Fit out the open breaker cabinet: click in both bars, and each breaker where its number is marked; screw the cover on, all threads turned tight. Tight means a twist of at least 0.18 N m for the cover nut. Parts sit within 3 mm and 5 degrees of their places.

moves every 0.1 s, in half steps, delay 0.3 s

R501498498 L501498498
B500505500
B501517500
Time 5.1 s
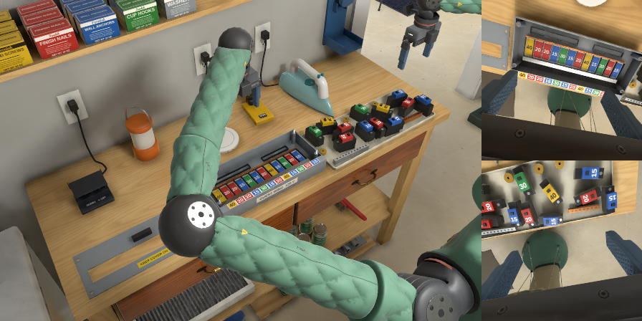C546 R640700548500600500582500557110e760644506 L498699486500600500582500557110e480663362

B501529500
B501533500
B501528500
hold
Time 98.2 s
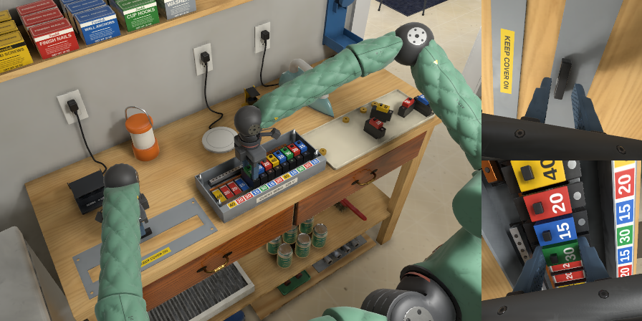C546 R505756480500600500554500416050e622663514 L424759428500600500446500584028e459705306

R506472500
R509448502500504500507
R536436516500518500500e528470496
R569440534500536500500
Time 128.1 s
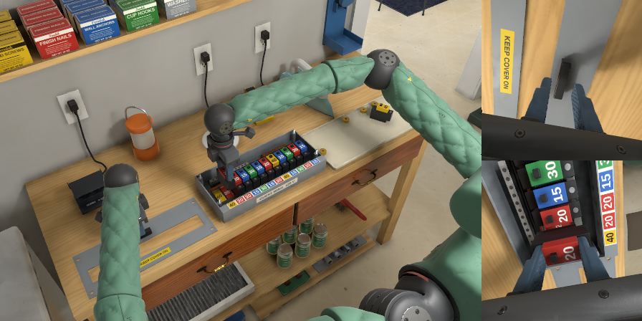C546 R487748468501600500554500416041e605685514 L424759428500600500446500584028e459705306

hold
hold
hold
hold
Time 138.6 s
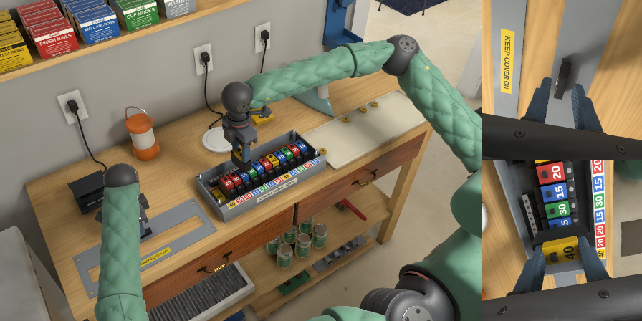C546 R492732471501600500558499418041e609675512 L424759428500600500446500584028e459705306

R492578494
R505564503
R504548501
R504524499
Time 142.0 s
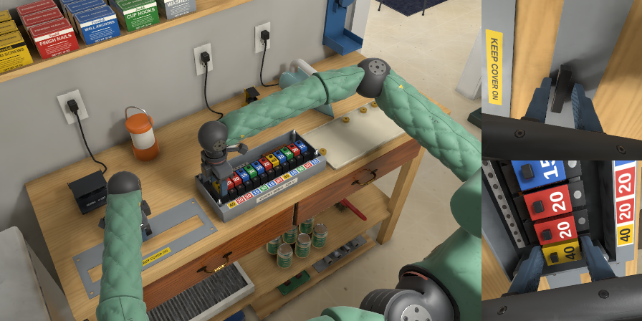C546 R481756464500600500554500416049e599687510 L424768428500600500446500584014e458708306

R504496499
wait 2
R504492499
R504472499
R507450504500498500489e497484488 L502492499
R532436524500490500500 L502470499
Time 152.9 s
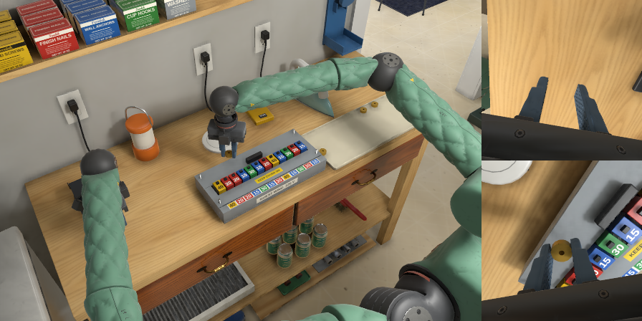C546 R483746486501600500598499480024e607691517 L413744426500600500446500584036e459701308

R451500469501508502500
R478498488
R497496497
R504496501
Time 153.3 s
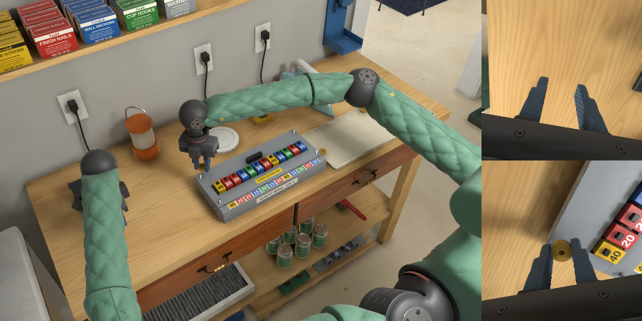C546 R465748476500600500596500471024e591693504 L413744426500600500446500584036e459701308

hold
hold
hold
R504496501 L504496501
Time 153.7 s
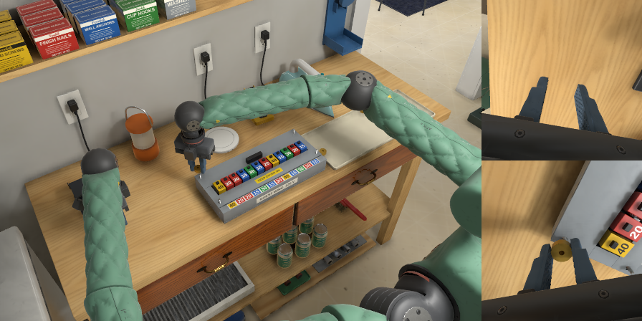C546 R464748475500600500596500471024e590693503 L414744427500600500446500584036e459701308

R509496503 L507494502
L507494502
hold
hold
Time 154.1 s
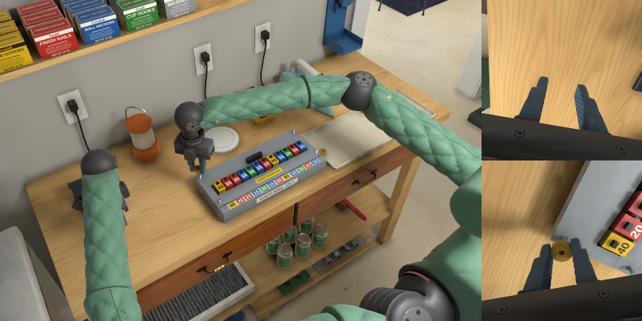C546 R465748475500600500596500471024e590693503 L414744427500600500446500584036e459701308

L504498499
hold
R505500496
R505502494
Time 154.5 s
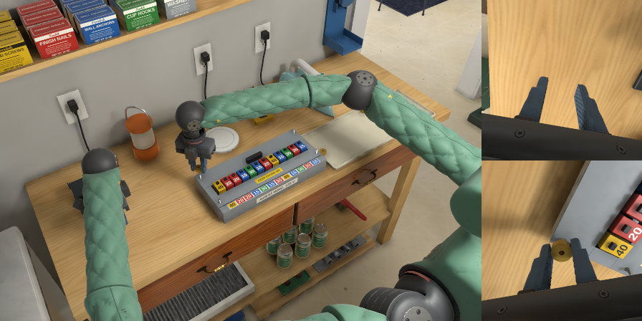C546 R465748475500600500596500471024e590693503 L414744427500600500446500584036e459701308

R505506496
R503508497
R504508499
R502508499
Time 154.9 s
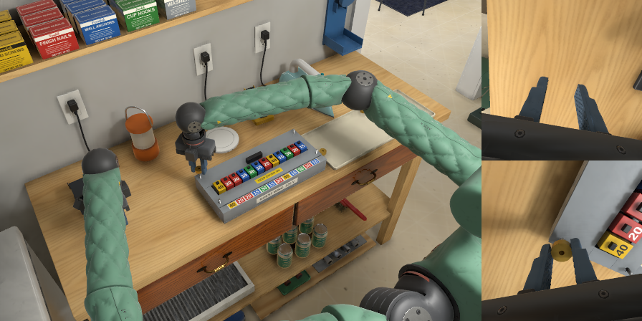C546 R465749475500600500596500471024e590694504 L414744427500600500446500584036e459701308

R502508499
R504508499
R504510501e484512488
R504510501
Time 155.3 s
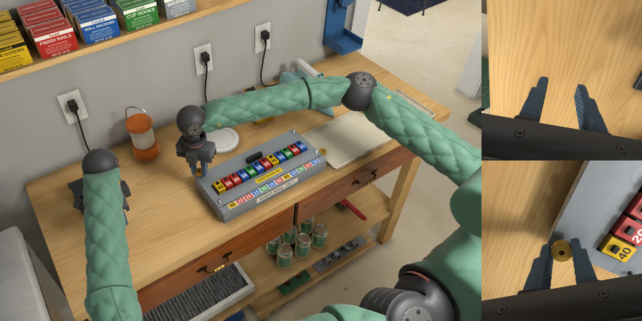C546 R465751475500600500596500471024e590695504 L414744427500600500446500584036e459701308

R504508499
hold
hold
R502498501500500500510
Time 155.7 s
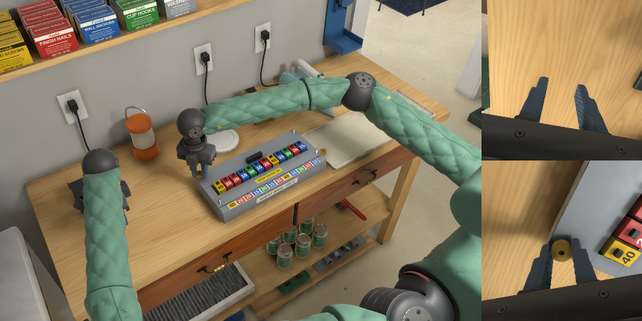C546 R465754475500600500596500471024e590695504 L414744427500600500446500584036e459701308

R502498501500500500508
hold
R504498499
R504494499
R504476499 L504494499
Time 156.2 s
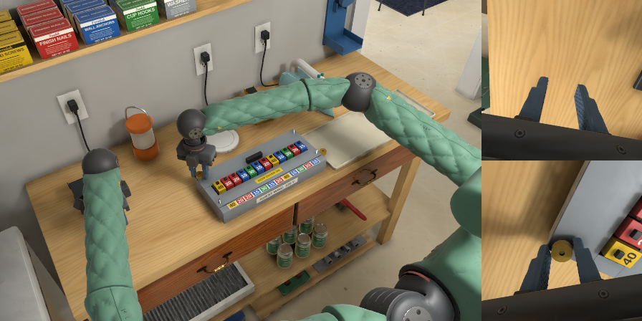C546 R465754475500600500596500471032e590695504 L414744427500600500446500584036e459701308

R508458500500502500505
R536444510500506500500
R569444523500512500500
R603460538500518500500
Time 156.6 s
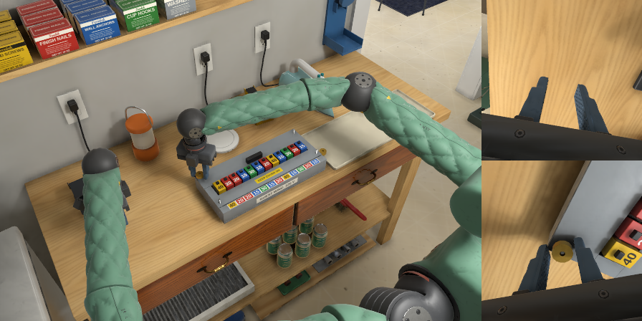C546 R465752475500600500596500471032e590693504 L414744427500600500446500584036e459701308

R619484542500522500500
R628494545500526500500
R625498542499526498500e597490561
R628498543499524498500e603492557
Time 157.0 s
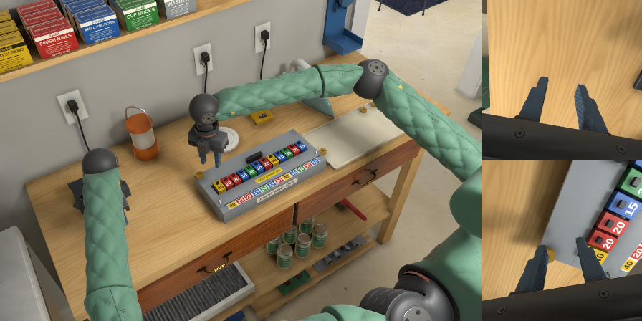C546 R481743481500600500592500461037e608687517 L414744427500600500446500584036e459701309

R626498544499524498500e603496551
R630498545498526499500e609500549
R631498547498526501500e611500544
R628498545500524500500e611502538
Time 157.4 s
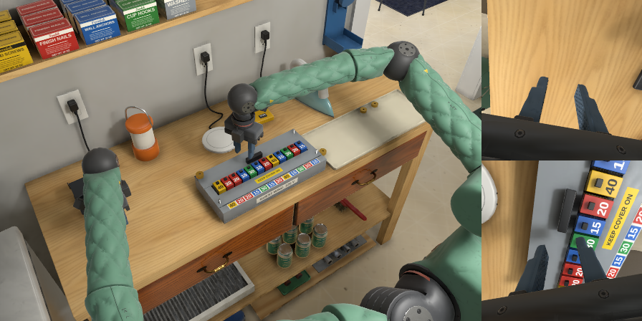C546 R507743490500600501584501445037e632683530 L414744427500600500446500584036e459701308

R628498545499524498500e612506531
R628498545499524498500e612508525
R626498544499524498500e615508520
R626498544499524498500e617510515
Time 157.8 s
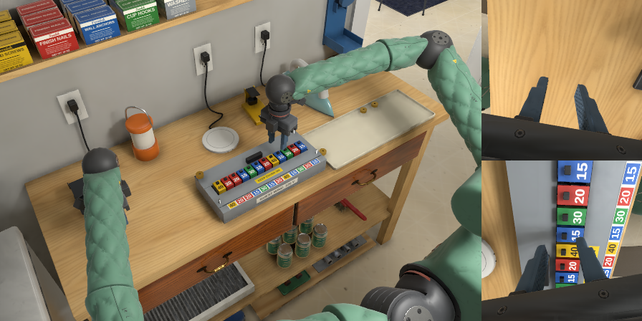C546 R534743500499600500572501430037e660682539 L414744427500600500446500584036e459701308

R616504540499522498500e605516510
R586522529499516498500e573522507
R544534514500508500500
R516524504
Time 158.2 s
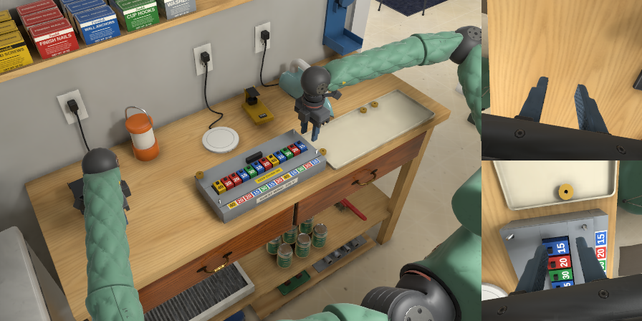C546 R561743510500600500558500419037e687683542 L414744427500600500446500584036e459701308

R504508501
hold
hold
hold
